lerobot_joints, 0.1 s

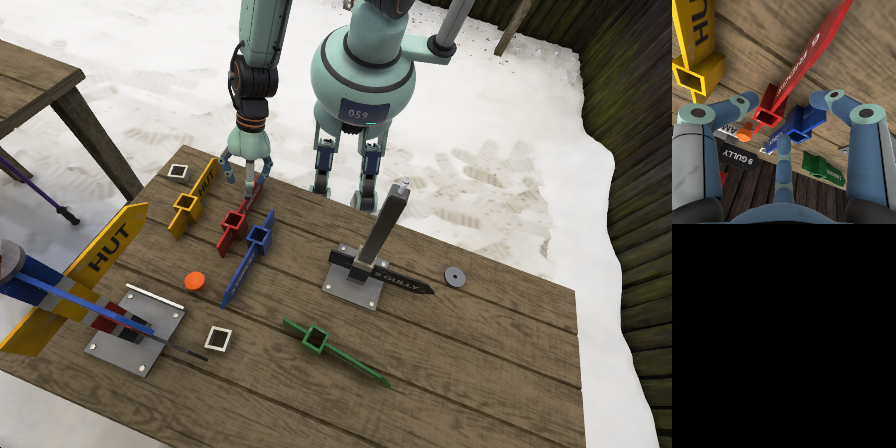R joints 41 37 123 -69 -12 -43, 353 -299 110, 31 -12 -94, 29 96 -2, 61, tips 0 -38 146, 34 19 147, -33 19 147. Torso joints 276. Base. Camera 812 -154 727, -51 11 -86, -1 99 13
{"j1.pos": 41.2, "j2.pos": 36.6, "j3.pos": 123.2, "j4.pos": -68.7, "j5.pos": -12.4, "j6.pos": -43.3, "grip.pos": 43, "thumb_x.pos": 0.0, "thumb_y.pos": -38.0, "thumb_z.pos": 146.5, "index_x.pos": 33.6, "index_y.pos": 19.3, "index_z.pos": 146.7, "middle_x.pos": -33.2, "middle_y.pos": 19.0, "middle_z.pos": 147.1, "t1.pos": 276.4, "forward.pos": 0.0, "left.pos": 0.0, "turn_left.pos": 0.0}

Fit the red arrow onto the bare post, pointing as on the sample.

{"j1.pos": 41.2, "j2.pos": 36.5, "j3.pos": 123.3, "j4.pos": -68.2, "j5.pos": -12.2, "j6.pos": -43.6, "grip.pos": 42, "thumb_x.pos": 0.0, "thumb_y.pos": -37.3, "thumb_z.pos": 146.5, "index_x.pos": 33.2, "index_y.pos": 19.2, "index_z.pos": 146.6, "middle_x.pos": -32.9, "middle_y.pos": 18.8, "middle_z.pos": 147.0, "t1.pos": 276.5, "forward.pos": -0.1, "left.pos": -0.1, "turn_left.pos": 0.0}
